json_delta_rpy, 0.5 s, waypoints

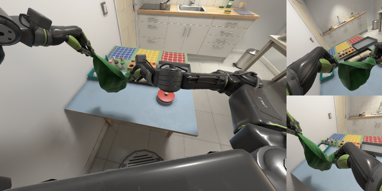R 445 7 273, 24 69 -68, 97 -20 15, 0, tips 9 48 122, 22 49 125, 1 52 127, -13 47 122, -28 49 110. L 496 148 372, 20 -34 -92, -89 32 -32, 0, tips 13 -45 124, 22 -49 125, 5 -51 127, -12 -47 122, -28 -49 109. Base. Camera 97 -10 577, 60 -9 -79, -14 -99 0

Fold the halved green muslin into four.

{"right": {"position": {"x": 22.8, "y": 21.0, "z": -24.4}, "rotation": {"roll": 15.3, "pitch": -0.6, "yaw": 2.3}, "thumb": {"thumb_x": 11.5, "thumb_y": 32.7, "thumb_z": -19.6}, "index": {"index_x": -3.2, "index_y": -22.8, "index_z": -11.4}, "middle": {"middle_x": 4.6, "middle_y": -15.6, "middle_z": -8.9}}, "left": {"position": {"x": 12.2, "y": -19.0, "z": 15.3}, "rotation": {"roll": 0.5, "pitch": -2.7, "yaw": 0.5}, "thumb": {"thumb_x": 7.1, "thumb_y": -35.4, "thumb_z": -20.8}, "index": {"index_x": -4.0, "index_y": 21.9, "index_z": -11.4}, "middle": {"middle_x": -0.6, "middle_y": 13.7, "middle_z": -7.5}, "ring": {"ring_x": 0.0, "ring_y": -0.7, "ring_z": 0.0}, "little": {"little_x": 0.1, "little_y": 0.0, "little_z": 0.0}}, "base": {"forward": 0.8, "left": -0.4, "turn_left": 0.0}}
